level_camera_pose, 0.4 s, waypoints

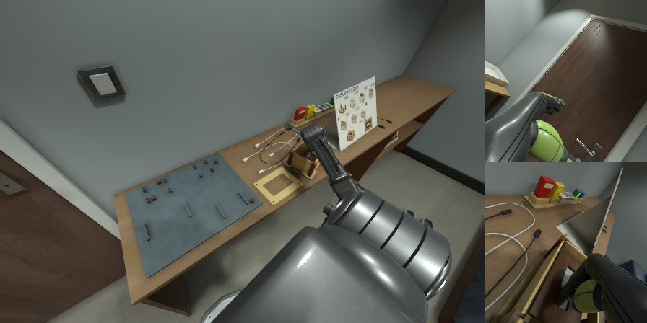R 317 566 610, 3 100 4, 66 -5 75, 0, tips 10 58 115, 21 29 115, 6 46 64, -10 43 56, -22 41 51. L -486 244 -182, -24 0 97, 92 33 23, 96, tips 15 12 123, 21 -106 124, 4 -106 125, -13 -107 122, -28 -104 102. Base. Head -40 45. Camera 632, 0 71 70, 100 0 0
R579641402503600504566495575000t500500500i500500500m500500500r500500500l500500500 L379561205476500597592533523096t500500500i500500500m500500500r500500500l500500500 B500500500 E500500

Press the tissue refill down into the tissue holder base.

R580643402503600503567495575000t509516491i503488491m500499499
